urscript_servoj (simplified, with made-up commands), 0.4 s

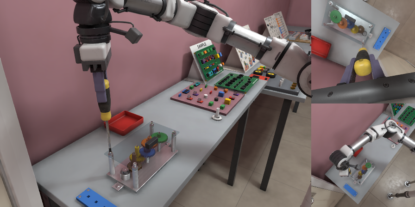R joints -22 108 -81 78 -73 104 45, 493 501 1052, -1 -2 -100, -86 52 0, 31. Torso joints 591. Base. Camera 12 692 1275, 73 -52 -44, -58 -82 1
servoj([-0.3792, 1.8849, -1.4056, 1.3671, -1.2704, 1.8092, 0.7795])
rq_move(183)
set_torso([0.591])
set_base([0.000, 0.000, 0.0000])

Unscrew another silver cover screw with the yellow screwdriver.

servoj([-0.3880, 1.8548, -1.3715, 1.3789, -1.3196, 1.8353, -0.1968])
rq_move(205)
